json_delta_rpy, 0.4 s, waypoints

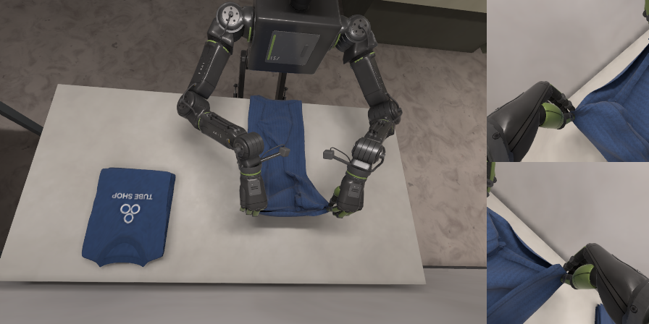R 649 -116 1012, 21 4 -98, 96 19 21, 0, tips 14 38 126, 22 53 126, 3 53 127, -13 47 122, -28 49 109. L 647 138 1010, 20 -3 -98, -97 16 -20, 0, tips 14 -39 125, 21 -53 126, 4 -53 126, -13 -47 122, -27 -49 110. Base. Camera 739 -228 1740, -31 9 -95, -1 100 10

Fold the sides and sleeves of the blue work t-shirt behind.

{"right": {"position": {"x": 19.7, "y": -0.3, "z": -21.4}, "rotation": {"roll": -0.4, "pitch": 1.0, "yaw": 0.0}, "thumb": {"thumb_x": 1.9, "thumb_y": 20.9, "thumb_z": -7.6}, "index": {"index_x": -1.9, "index_y": -11.2, "index_z": -4.2}, "middle": {"middle_x": 1.6, "middle_y": -8.6, "middle_z": -4.1}, "ring": {"ring_x": 0.0, "ring_y": 0.2, "ring_z": 0.0}, "little": {"little_x": 0.1, "little_y": 0.1, "little_z": 0.0}}, "left": {"position": {"x": 18.7, "y": 0.0, "z": -21.9}, "rotation": {"roll": 0.4, "pitch": 1.0, "yaw": 0.0}, "thumb": {"thumb_x": 2.2, "thumb_y": -17.2, "thumb_z": -6.8}, "index": {"index_x": -1.1, "index_y": 9.8, "index_z": -3.8}, "middle": {"middle_x": 0.6, "middle_y": 5.1, "middle_z": -2.2}, "ring": {"ring_x": 0.0, "ring_y": 0.1, "ring_z": 0.0}, "little": {"little_x": 0.2, "little_y": -0.4, "little_z": 0.0}}, "base": {"forward": 0.1, "left": 0.0, "turn_left": 0.0}}
